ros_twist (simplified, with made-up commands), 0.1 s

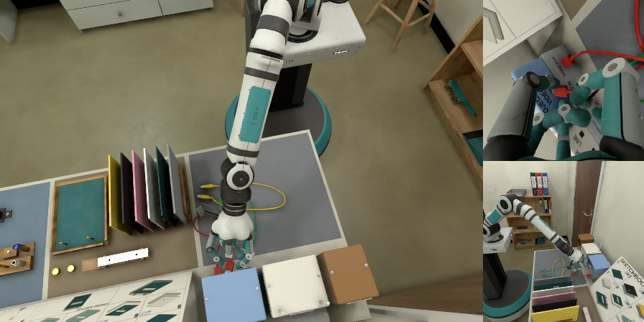R 767 -368 91, 69 -24 -68, 13 97 -21, 40, tips 0 -23 145, 26 -8 108, 21 30 147, -14 20 147, 20 7 93. Base. Camera 859 -324 927, -40 4 -91, 19 98 -4

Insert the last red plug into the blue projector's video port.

twist: {linear: {x: 0.006, y: -0.001, z: -0.027}, angular: {x: -0.07, y: -0.07, z: 0.01}}
gripper: {position: 0.040}
thumb: {thumb_x: 0.000, thumb_y: 0.000, thumb_z: 0.000}
index: {index_x: 0.000, index_y: 0.000, index_z: 0.000}
middle: {middle_x: 0.000, middle_y: 0.000, middle_z: 0.000}
ring: {ring_x: 0.000, ring_y: 0.000, ring_z: 0.000}
little: {little_x: 0.000, little_y: 0.000, little_z: 0.000}
cmd_vel: {linear: {x: 0.000, y: 0.000}, angular: {z: 0.00}}
